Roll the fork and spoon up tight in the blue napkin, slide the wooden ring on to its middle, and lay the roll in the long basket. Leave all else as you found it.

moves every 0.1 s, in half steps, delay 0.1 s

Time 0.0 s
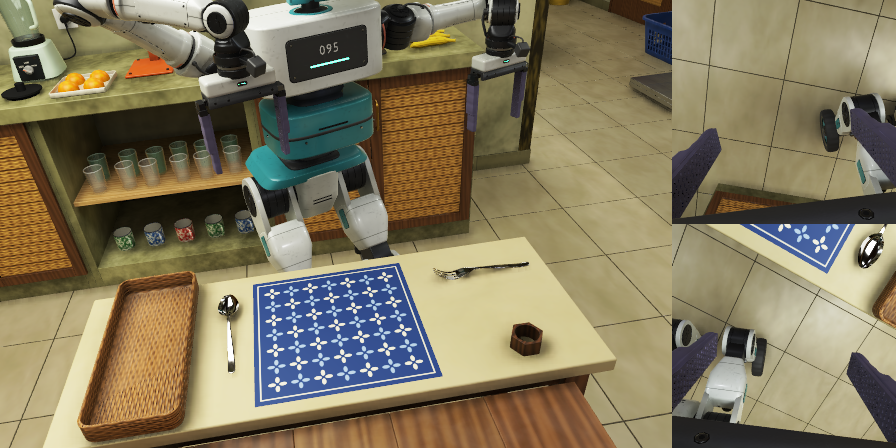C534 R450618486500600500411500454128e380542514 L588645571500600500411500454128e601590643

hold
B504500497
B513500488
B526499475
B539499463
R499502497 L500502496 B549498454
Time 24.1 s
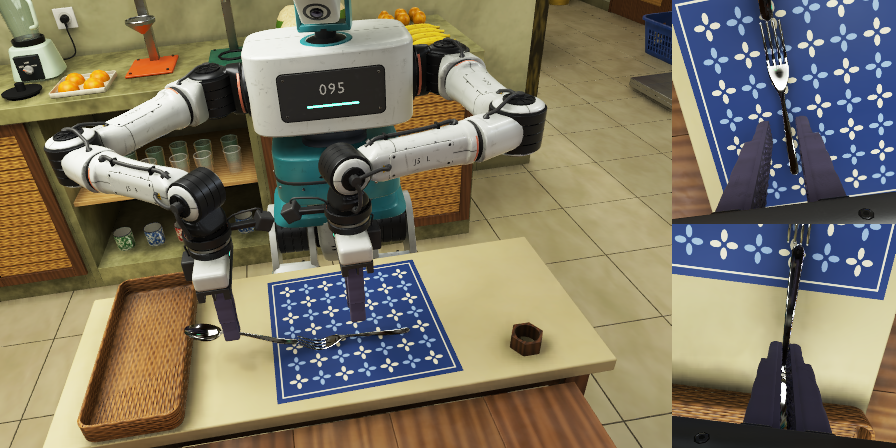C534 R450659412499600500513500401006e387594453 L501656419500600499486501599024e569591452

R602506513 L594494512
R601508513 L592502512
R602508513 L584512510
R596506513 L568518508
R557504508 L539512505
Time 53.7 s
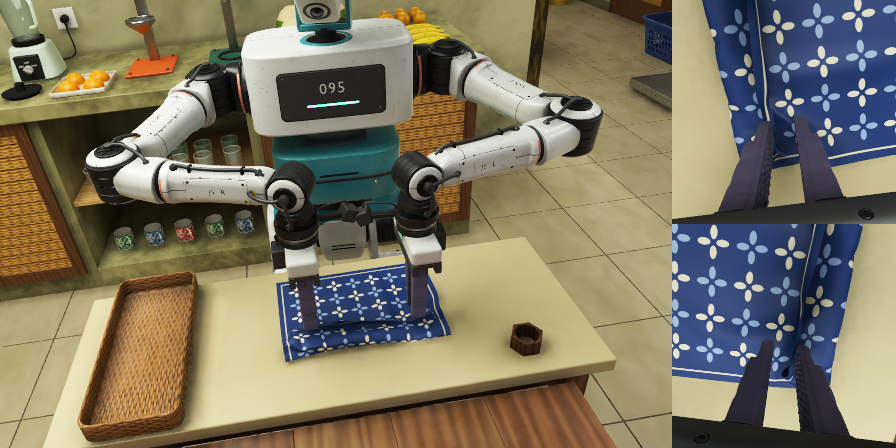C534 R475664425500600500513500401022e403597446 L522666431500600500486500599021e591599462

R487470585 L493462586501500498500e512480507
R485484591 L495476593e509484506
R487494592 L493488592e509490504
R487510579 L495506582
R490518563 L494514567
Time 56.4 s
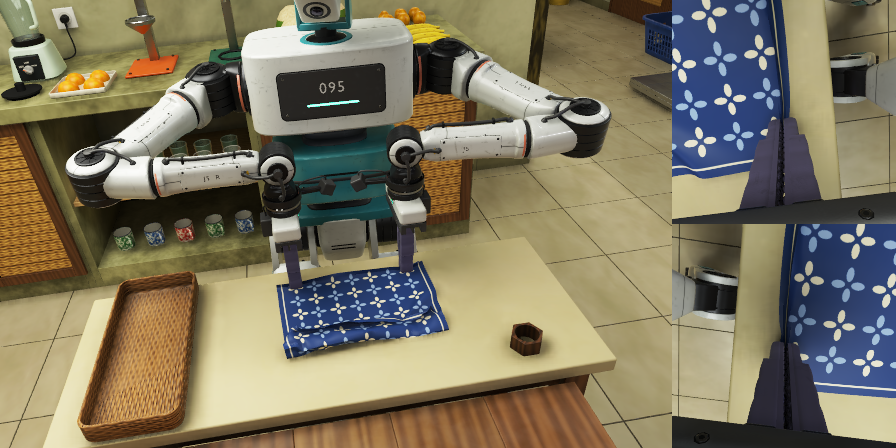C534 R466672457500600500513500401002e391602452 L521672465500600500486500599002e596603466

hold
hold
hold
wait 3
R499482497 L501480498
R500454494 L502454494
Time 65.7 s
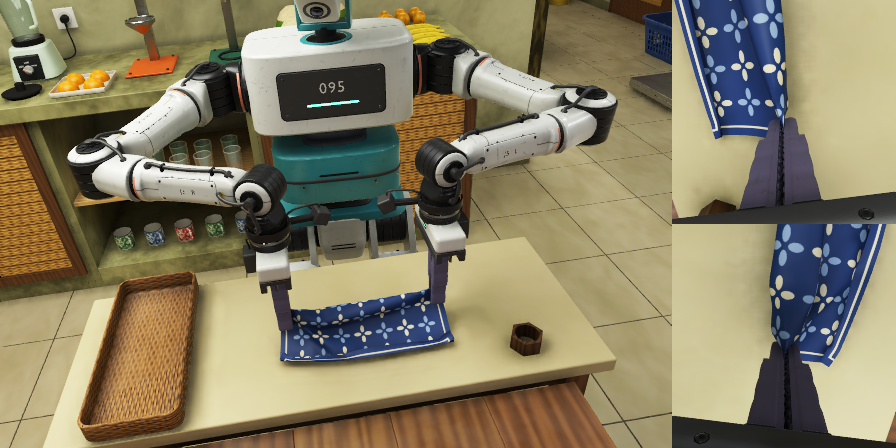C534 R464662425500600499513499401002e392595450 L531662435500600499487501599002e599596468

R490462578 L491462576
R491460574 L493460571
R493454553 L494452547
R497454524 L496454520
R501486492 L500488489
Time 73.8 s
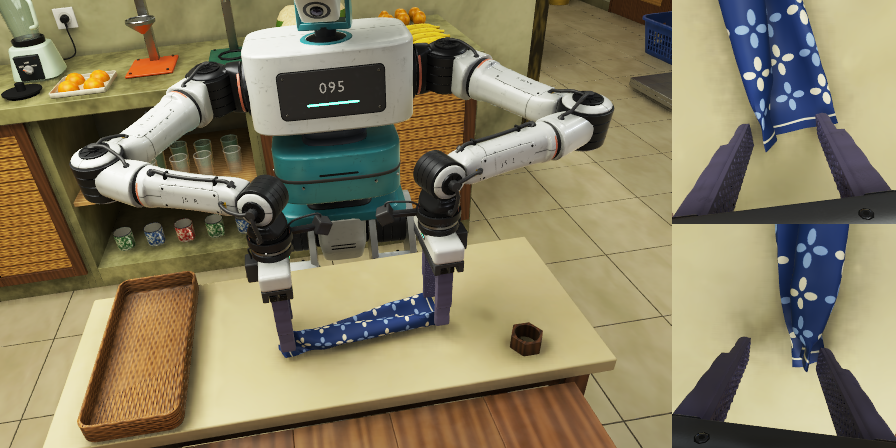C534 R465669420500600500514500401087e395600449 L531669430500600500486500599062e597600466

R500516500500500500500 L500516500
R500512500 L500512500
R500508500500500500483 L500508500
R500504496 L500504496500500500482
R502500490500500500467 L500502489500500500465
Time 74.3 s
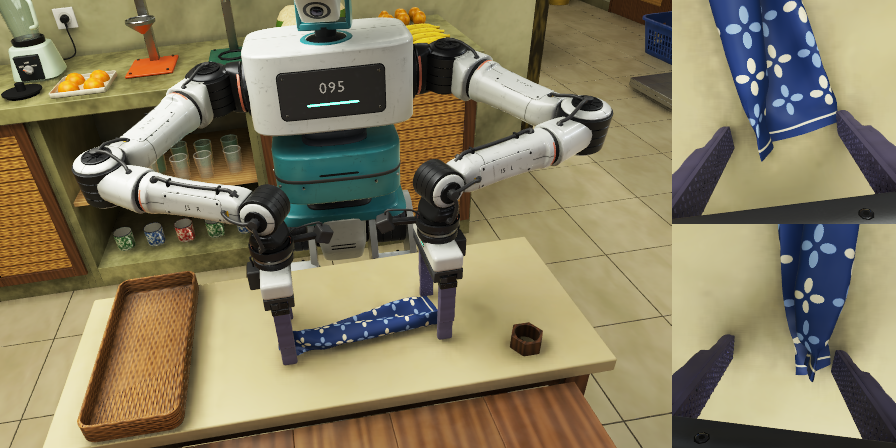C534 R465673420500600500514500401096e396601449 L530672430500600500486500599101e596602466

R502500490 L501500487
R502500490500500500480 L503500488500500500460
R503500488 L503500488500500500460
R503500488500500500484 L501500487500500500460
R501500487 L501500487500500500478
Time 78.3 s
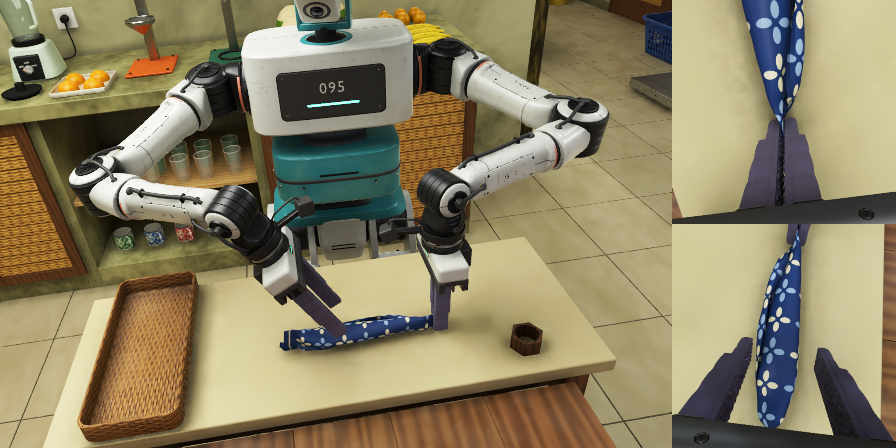C534 R488659418550587507514500401061e391607453 L531672424500600500486500599003e594602465

R513520501500500500516
R524540503
R529546503
R526542504
R520534504
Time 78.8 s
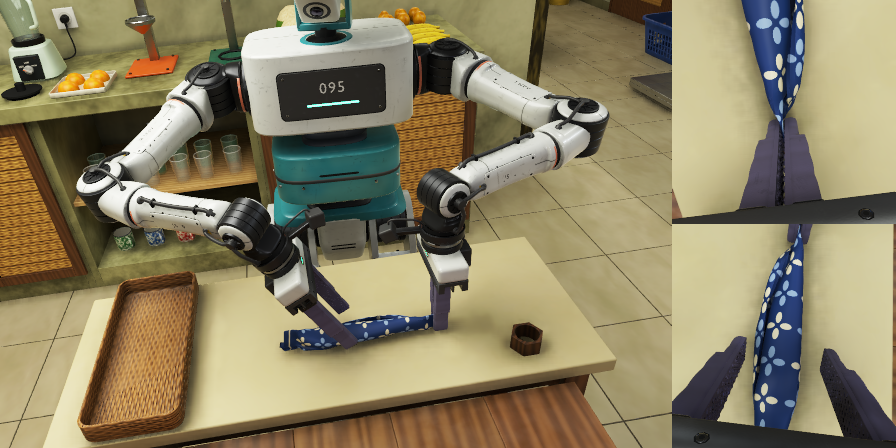C534 R493667418550587507514500401077e395612451 L531672424500600500486500599003e594602465

R514524502
R509512499
hold
hold
R497500501500500500492
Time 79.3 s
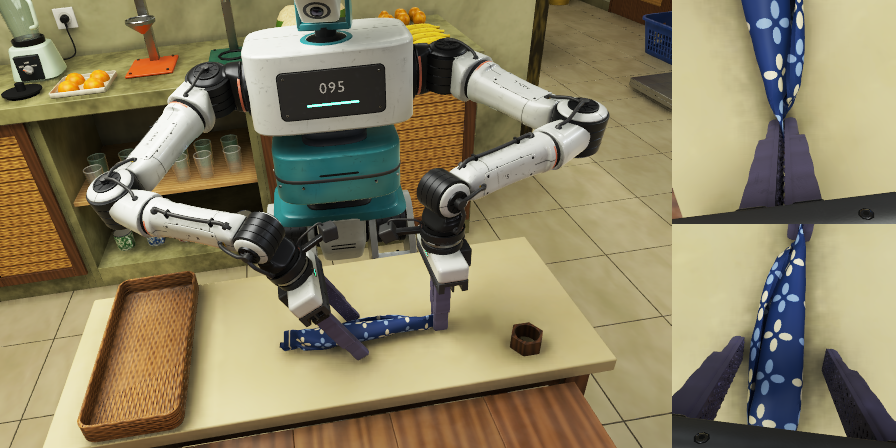C534 R496671419550587507514500401077e397613451 L531672424500600500486500599003e594602465

hold
R500500500
hold
R500500500500500500492
R500500500
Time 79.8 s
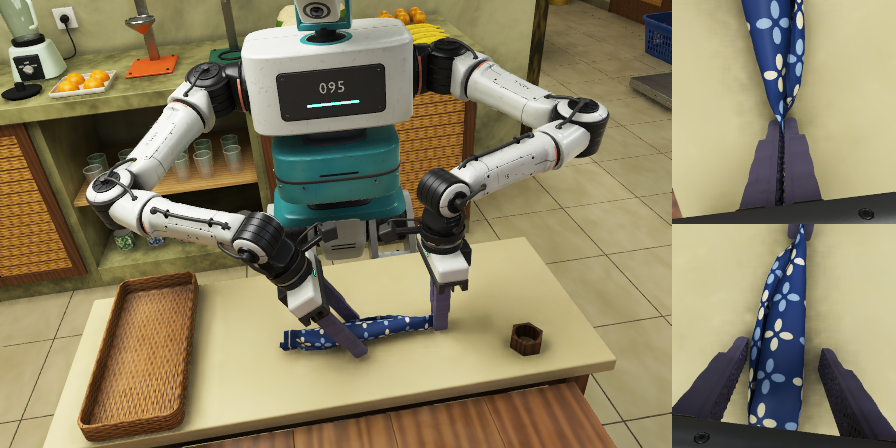C534 R495671419550587507514500401064e397613451 L531672424500600500486500599003e594602465

R500500500500500500492
hold
R500500500500500500492
hold
R500500500500500500492
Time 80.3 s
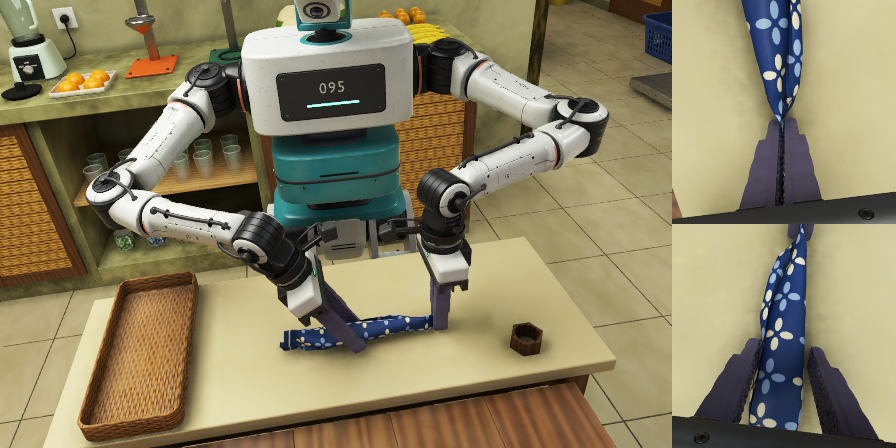C534 R495671419550587507514500401048e397613451 L531672424500600500486500599003e594602465

hold
R500500500500500500492
hold
R500500500500500500492
hold
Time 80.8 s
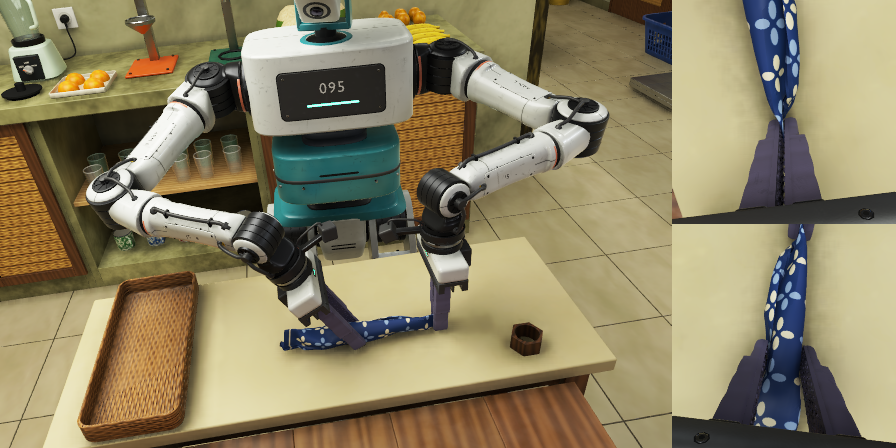C534 R495671419550587507514500401024e397613451 L531672424500600500486500599003e594602465

R500500500500500500492
hold
R500500500500500500493
hold
R500500500500500500496
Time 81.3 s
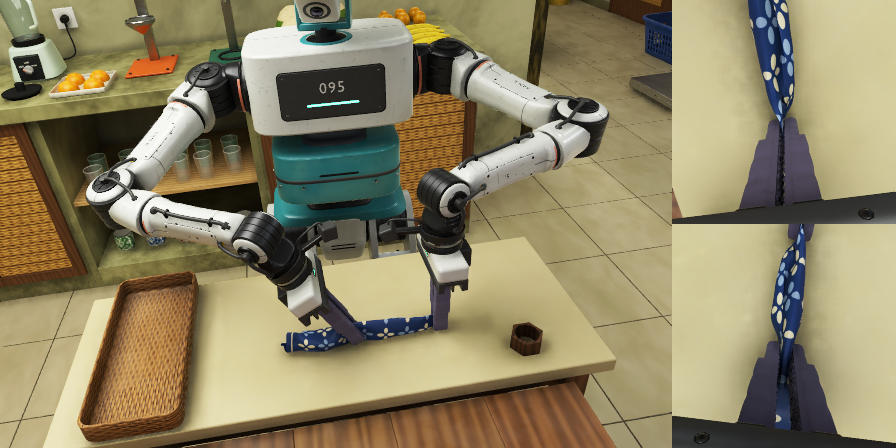C534 R495671419550587507514500401010e397613451 L531672424500600500486500599003e594602465

hold
R500500500500500500496
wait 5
L500502500500500500527
hold
hold
hold
hold
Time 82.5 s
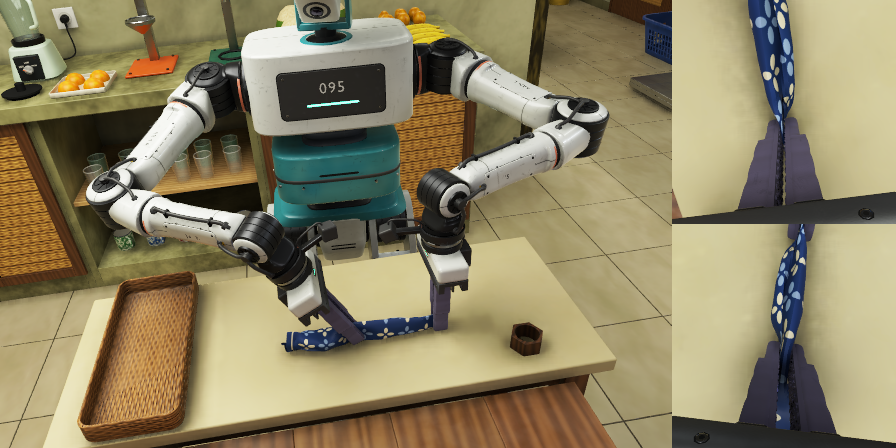C534 R495671419550587507514500401010e397613451 L531672424500600500486500599023e594602465

hold
L506500500
L518496503
L531490504500500500526
L537480504
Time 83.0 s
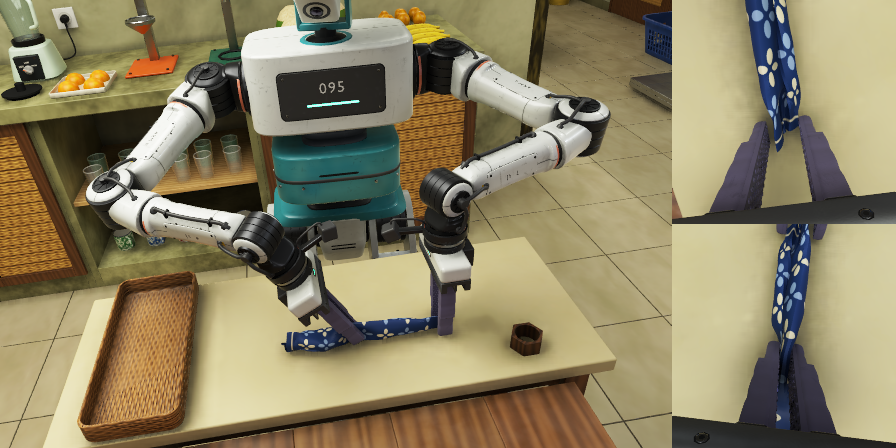C534 R495671419550587507514500401010e397613451 L533672424500600500486500599030e596601466

R500494500 L533466505501502503500
R498480499 L523448503499508508500
R491462496 L508440497495520522500e537480532
R480442492500498500500 L490440494490540541500e551492551
R467432486 L475444492479554556500e557508566
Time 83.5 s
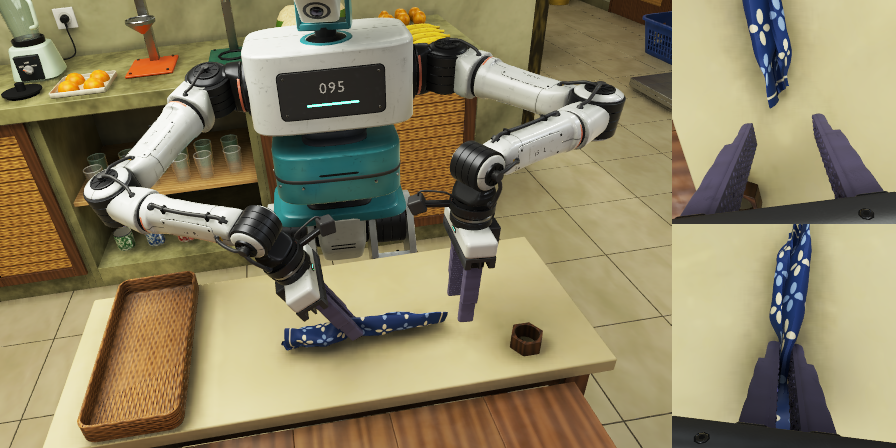C534 R494665418550586507514500401010e395610451 L540659424487599498498502600056e607597476

R455430484502498501500 L463450491468560567500e554524574
R447434483 L454456490459560570500
R445446480500498500500 L451464487451556567500
R453458483500496500500e479476509 L451470487444550564500
R464470488e484478507 L453476488438540561500
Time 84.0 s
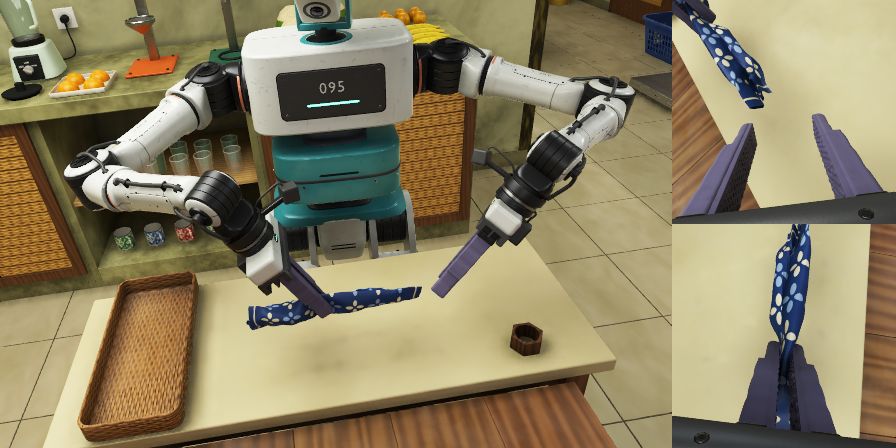C534 R481648413550586508516500401010e388602453 L528647421429570489535549580056e617607493

R473478491 L457482489437532559500
R487488495 L462488493437524554500
R494496498 L470492494440516547500
L484496498462506530500
hold
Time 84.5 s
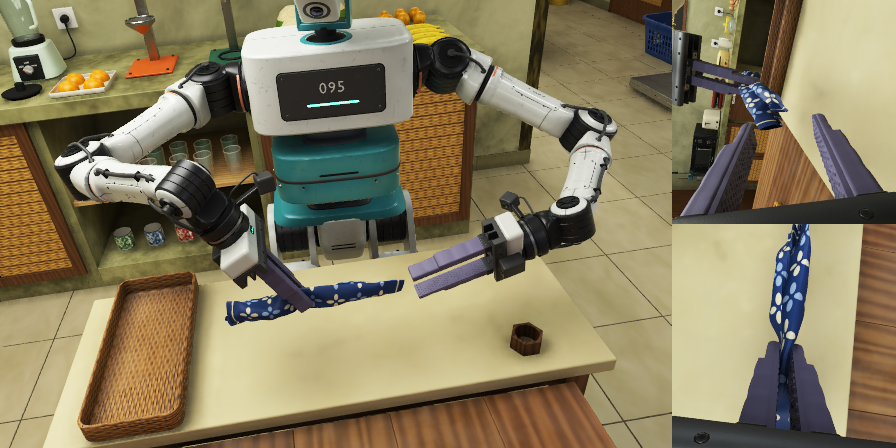C534 R476644412549586508517500401010e387600454 L519643419404523483516593534056e614623499

L497500501
hold
hold
hold
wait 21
L486496497500502500500e490514494
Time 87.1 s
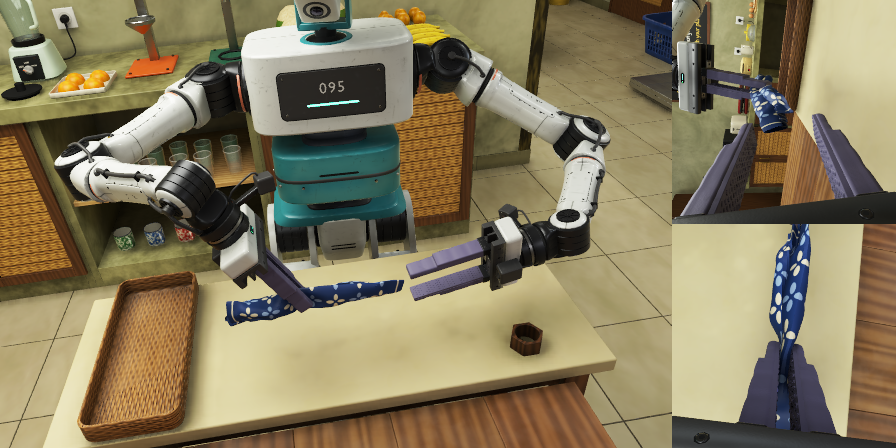C534 R476644412549587508517500401010e387600454 L518643419403517482512595529056e613626500

L474492494e481524488
L471494492e480524490
L470496494e480522490
L472498495e484518491
L478502495500500500460
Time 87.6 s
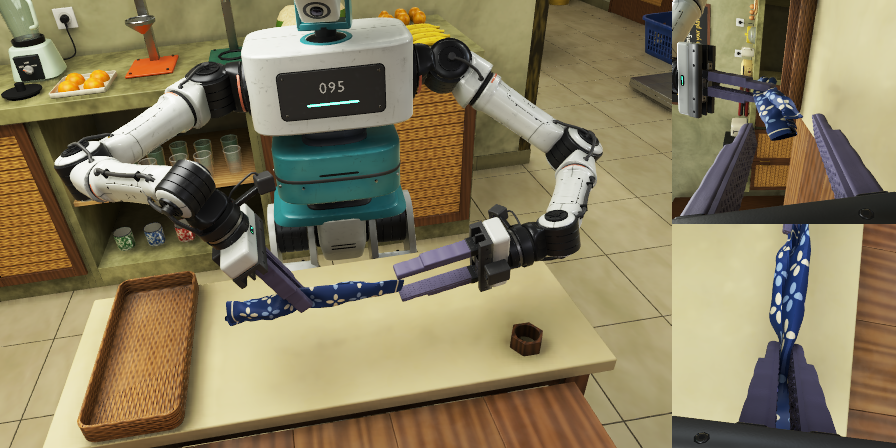C534 R476644412549587508517500401010e387600454 L511642417403517484512595529056e608632497

L488502497500500500460
L496500500500500500460
hold
L500500500500500500460
L500500500500500500490
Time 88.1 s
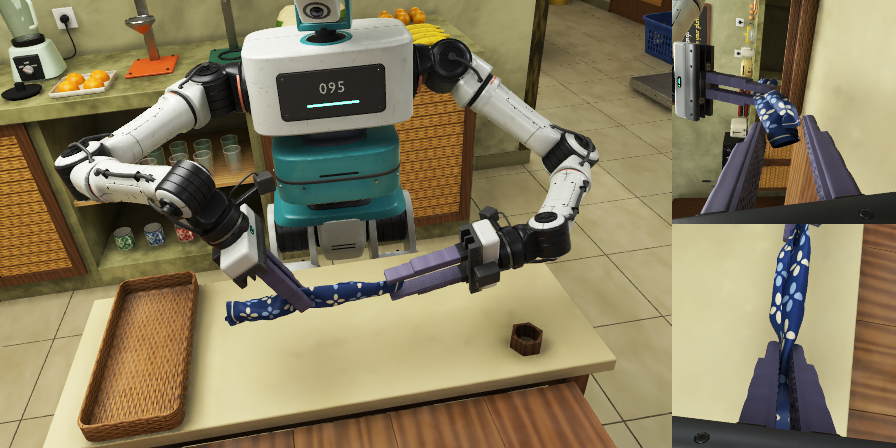C534 R476644412549587508517500401010e387600454 L509642417403517483512595529016e607633496

L500500500500500500495
hold
hold
hold
L500500500504498502500
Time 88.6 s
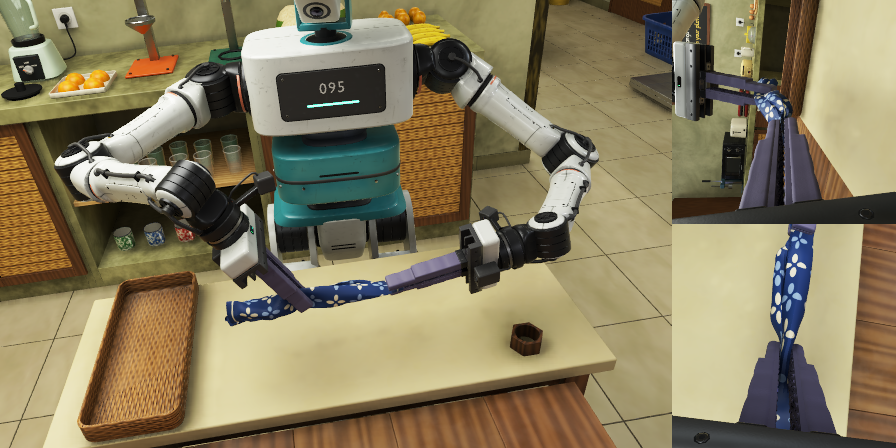C534 R476644412549587508517500401010e387600454 L509642417403517483512595529003e607633496

L500500500528494505500
L500500500557490508500
L500500500573488510500e511478494
L500500500579486513500
L500502500585484513500
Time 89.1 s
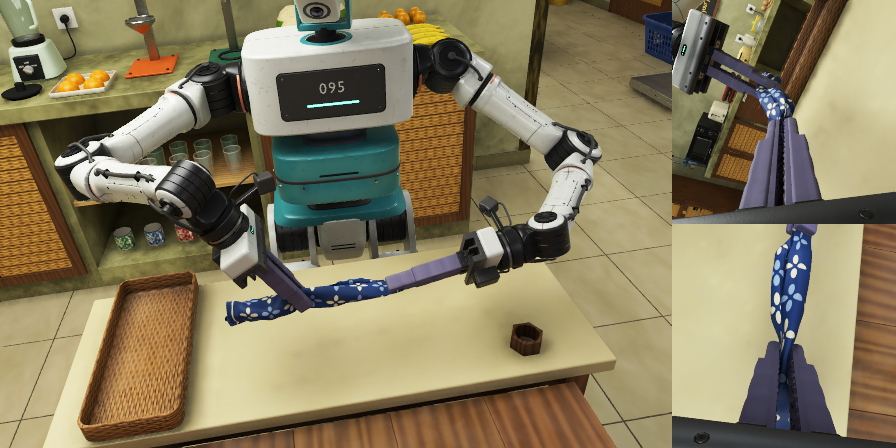C534 R476644412549587508517500401010e387600454 L509642417403518483504579562003e608630495

L498502499589484515500e509476493
L498500499593484516500
L500500500595482515500
L500500500600482515500e504490495
L497500501602482515500e499500497
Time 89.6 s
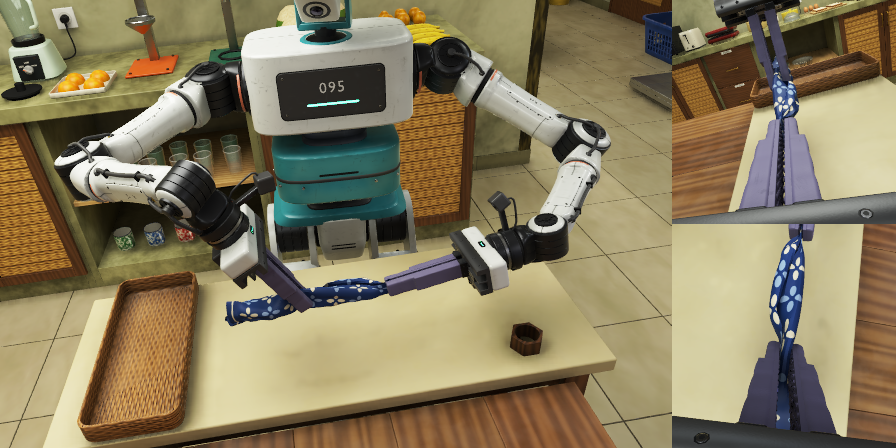C534 R476644412549587508517500401010e387600454 L509643417403517483483504598003e611625494

L498500499604482516500e498504499
L500500500605482517500
L500500500605482517500e501498498
L498500499605482517500e497504501
L497502501605482517500
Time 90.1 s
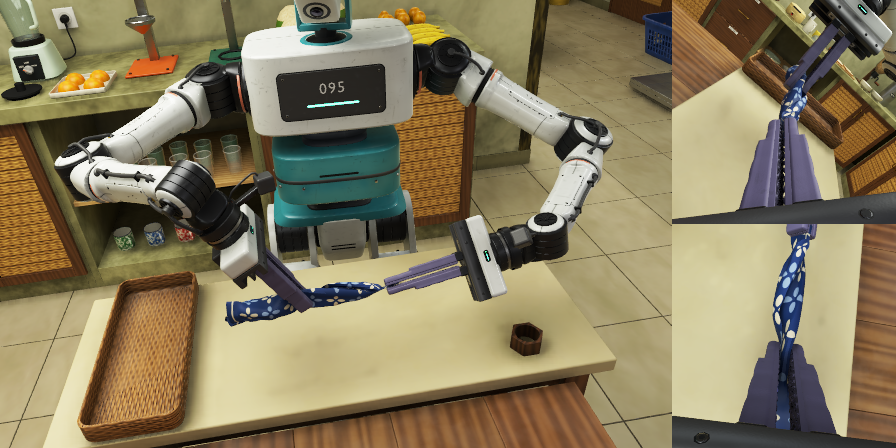C534 R476644412549587508517500401010e387600454 L508643417403518483476418553003e611624493

L499500502605480517500e500500500
L500500500604480516500
L498500499604482516500e498502499
L499500497601482517500e496506498
L500502500597482516500e499504502
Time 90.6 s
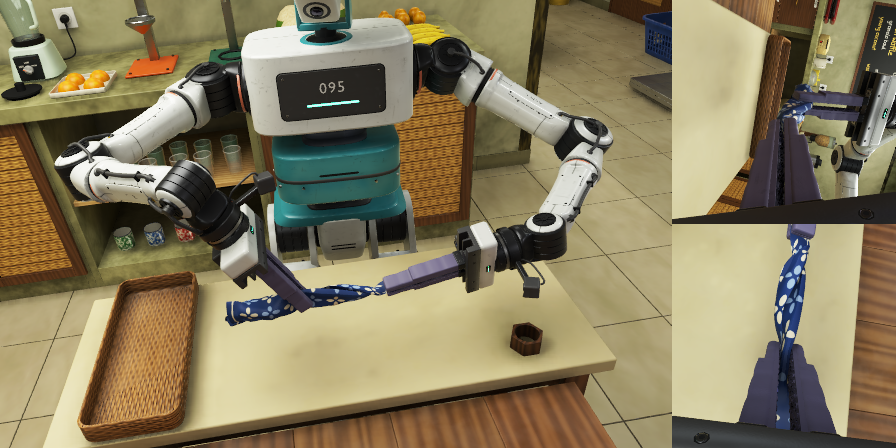C534 R476644412549587508517500401010e387600454 L508643417403518483494415448002e611624493

L499500502594484514500
L497500501591484515500e500500500
L498500499587484514500
L500500500584486512500e497504501
L500500500577486512500
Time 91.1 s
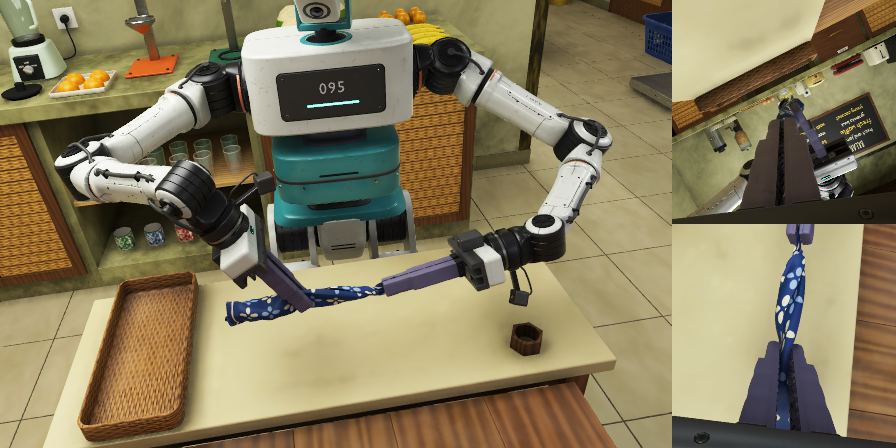C534 R476644412549587508517500401010e387600454 L508643417403517483514485402002e610624493

L498502499567486510500e499506502
L498500499541492506500
hold
L500500500502500501500
hold
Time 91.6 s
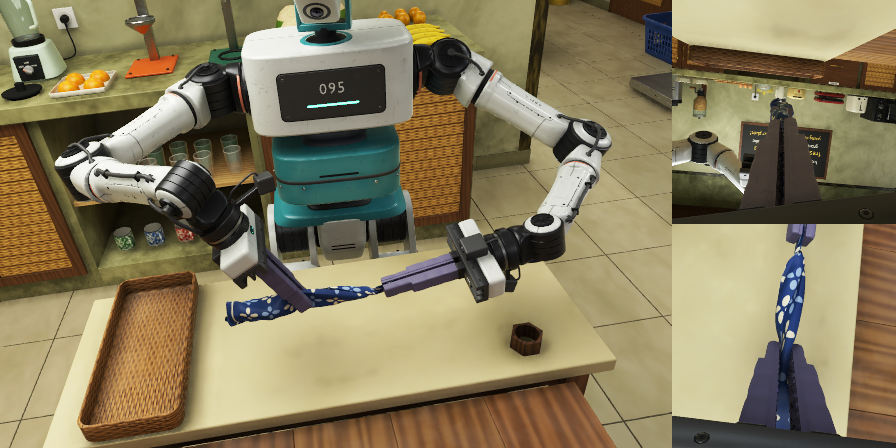C534 R476644412549587508517500401010e387600454 L507643417403518483521525406002e610625493

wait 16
L500500500500500500537
hold
hold
hold
hold
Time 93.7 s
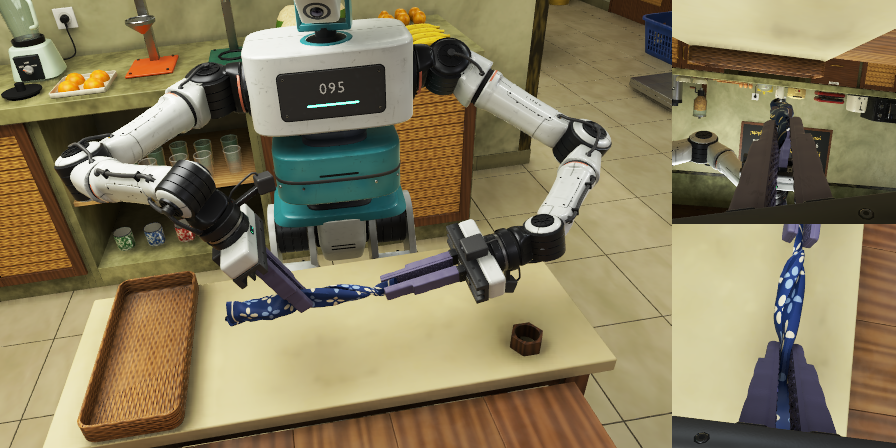C534 R476644412549587508517500401010e387600454 L507643417403517483521525406023e610625493

hold
L504498502
L518496503
L535494505500500500529
L551492508
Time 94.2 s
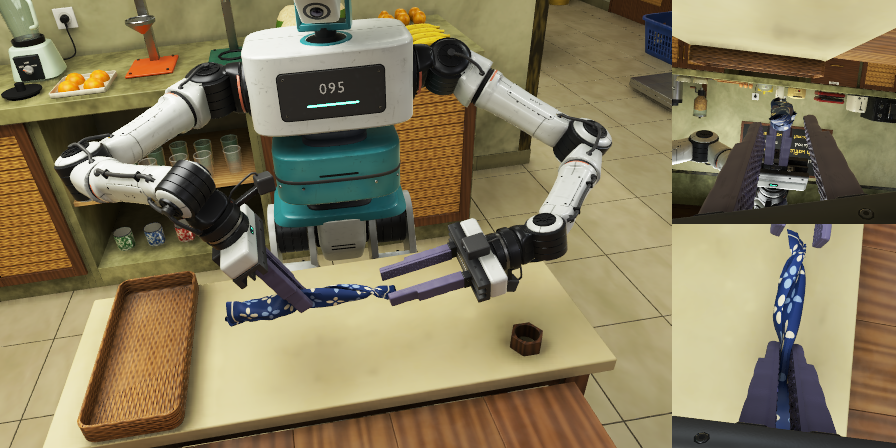C534 R476644412549587508517500401010e387600454 L510642417403518483521525406039e612624495

L559490509496502498500
L560492507473506491500e513498527
L557494504445512482500
L554500500430518476500
L554504496424522474500
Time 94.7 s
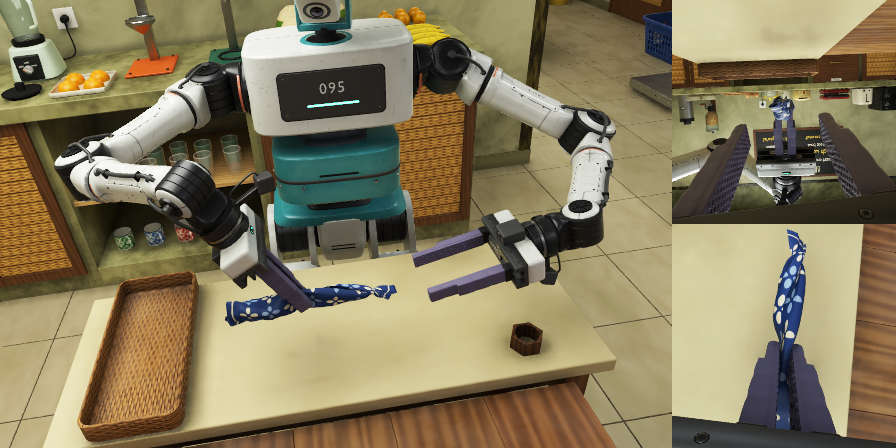C534 R476644412549587508517500401010e387600454 L524640419404521483518503402068e615622500

L552506493421526472500
L552506493417528471500
L551508492412532471500
L551510491411538470500e500492494
L551510491411542468500
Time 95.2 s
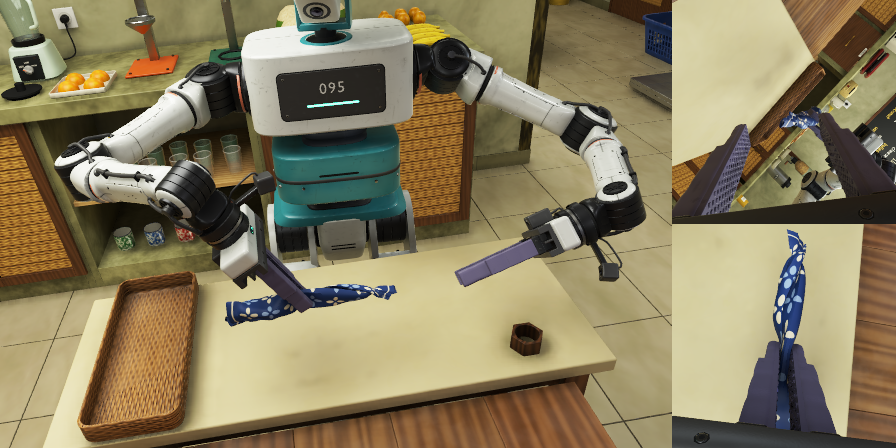C534 R476644412549587508517500401010e387600454 L540642417408537485481427435068e616621501

L551512491411544468500
L549514490413548469500
L549516490415552470500
L548518487417554471500
L548520487419556471500
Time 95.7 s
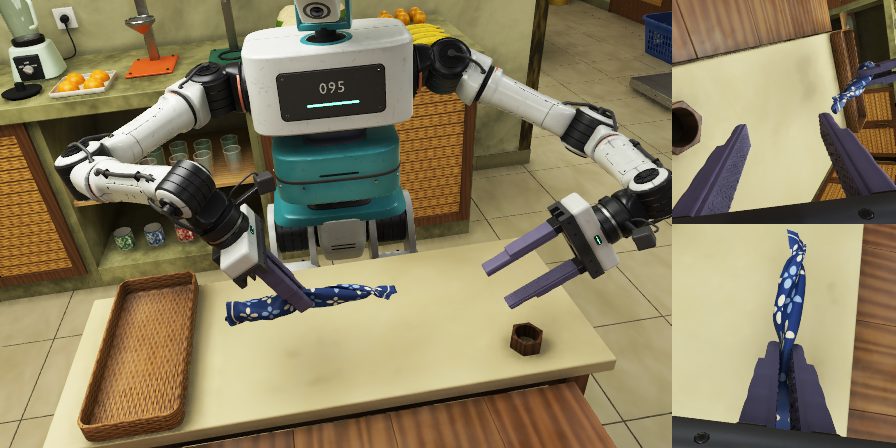C534 R476644412549587508517500401010e387600454 L555646415416553488446419523068e614621497

L548522489424556474500
L543526489429556473500
L542530487433556475500e493494484
L538534487438556477500e493494484
L527536492447550481500
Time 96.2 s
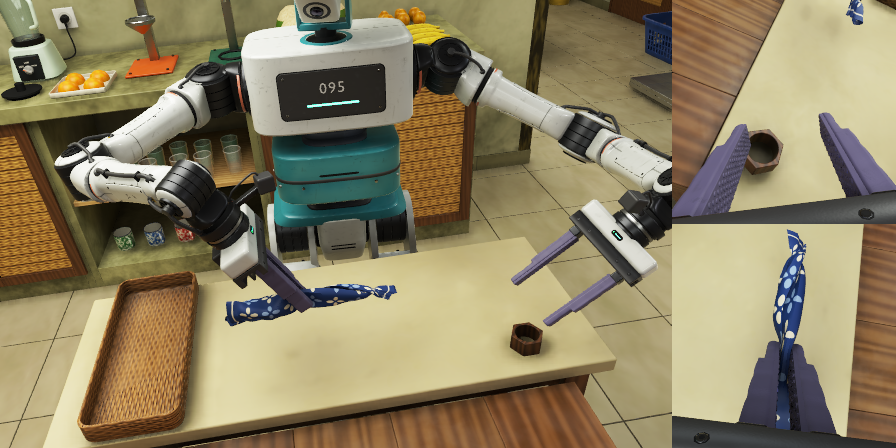C534 R476644412549587508517500401010e387600454 L566652412424565490460467585068e612621493

L516536493457542483500
L508530497474526489500
L501524498
hold
L500504500
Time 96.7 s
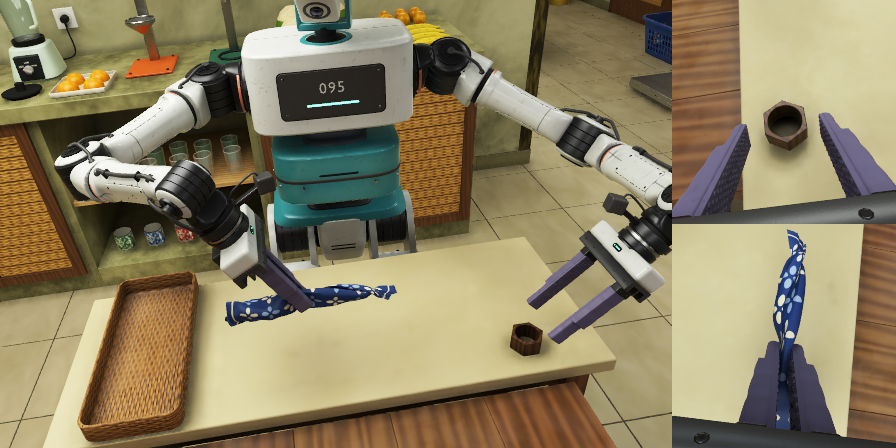C534 R476644412549587508517500401010e387600454 L570661410430571491487500599068e611622491

hold
hold
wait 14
L483524500500498500500
L468546498500496500500
L470542499500496500500
